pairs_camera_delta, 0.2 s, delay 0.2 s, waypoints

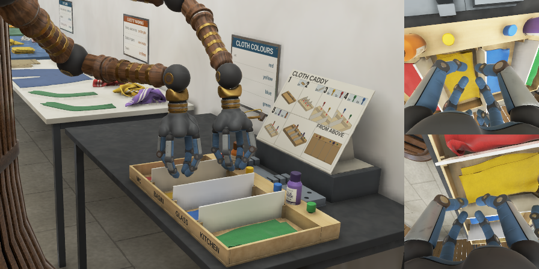R -67 110 1664, 3 99 16, 90 4 -43, 30, tips 0 -25 179, 28 0 179, 0 25 179, -27 0 179. L 104 95 1743, 7 99 10, 92 -2 -40, 30, tips 0 25 179, 28 0 179, 0 -25 178, -28 0 179. Base. Camera 1521, 3 -96 -29

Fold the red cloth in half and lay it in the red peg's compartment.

R: position x=+0 y=+0 z=+0 grip=+1 thumb thumb_x=+0 thumb_y=+0 thumb_z=+0 index index_x=+0 index_y=+0 index_z=+0 middle middle_x=+0 middle_y=+0 middle_z=+0 ring ring_x=+0 ring_y=+0 ring_z=+0 | L: position x=+0 y=+0 z=+0 rotation rx=+0.5 ry=-0.1 rz=+0.3 grip=+1 thumb thumb_x=+0 thumb_y=+0 thumb_z=+0 index index_x=+0 index_y=+0 index_z=+0 middle middle_x=+0 middle_y=+1 middle_z=+0 ring ring_x=+0 ring_y=+0 ring_z=+0 | base forward=+0 left=+0 turn_left=+0.0
